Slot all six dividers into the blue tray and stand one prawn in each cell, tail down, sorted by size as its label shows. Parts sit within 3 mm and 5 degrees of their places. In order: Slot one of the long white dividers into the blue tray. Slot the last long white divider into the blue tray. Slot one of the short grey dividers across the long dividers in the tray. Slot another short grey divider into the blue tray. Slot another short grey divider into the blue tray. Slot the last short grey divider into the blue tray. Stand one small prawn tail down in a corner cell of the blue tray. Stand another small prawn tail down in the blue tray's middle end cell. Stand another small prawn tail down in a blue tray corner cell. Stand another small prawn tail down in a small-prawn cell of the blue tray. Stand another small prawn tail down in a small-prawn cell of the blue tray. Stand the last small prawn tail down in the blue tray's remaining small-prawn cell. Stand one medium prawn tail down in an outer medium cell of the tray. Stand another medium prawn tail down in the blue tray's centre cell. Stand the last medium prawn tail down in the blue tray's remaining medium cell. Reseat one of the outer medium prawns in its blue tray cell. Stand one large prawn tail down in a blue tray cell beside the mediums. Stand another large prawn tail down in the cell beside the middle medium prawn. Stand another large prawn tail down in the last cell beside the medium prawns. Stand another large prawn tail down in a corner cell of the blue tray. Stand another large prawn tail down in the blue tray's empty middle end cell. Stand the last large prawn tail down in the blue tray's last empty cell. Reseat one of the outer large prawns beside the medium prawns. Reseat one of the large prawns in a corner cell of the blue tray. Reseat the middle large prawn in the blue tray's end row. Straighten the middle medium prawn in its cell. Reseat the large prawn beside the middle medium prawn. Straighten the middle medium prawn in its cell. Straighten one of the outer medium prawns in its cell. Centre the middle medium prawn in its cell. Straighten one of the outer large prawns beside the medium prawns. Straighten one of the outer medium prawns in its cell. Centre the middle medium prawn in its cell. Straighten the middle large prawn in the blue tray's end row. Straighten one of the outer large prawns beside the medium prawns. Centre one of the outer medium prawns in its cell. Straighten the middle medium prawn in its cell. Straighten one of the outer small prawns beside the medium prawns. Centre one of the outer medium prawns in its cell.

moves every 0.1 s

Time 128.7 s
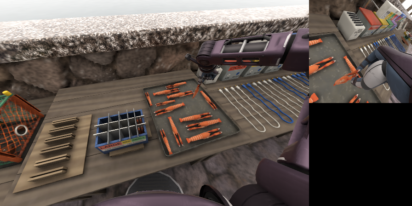C550 R560585356496600501574502567009t513523605i513553606m506537560r492534553l482533548e586520289 E499550

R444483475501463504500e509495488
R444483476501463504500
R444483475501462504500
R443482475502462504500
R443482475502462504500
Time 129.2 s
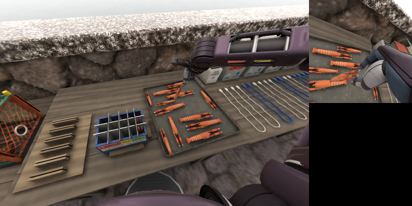C550 R533576344491600499520503598009t513523605i513553606m506537560r492534553l482533548e589517285 E499550

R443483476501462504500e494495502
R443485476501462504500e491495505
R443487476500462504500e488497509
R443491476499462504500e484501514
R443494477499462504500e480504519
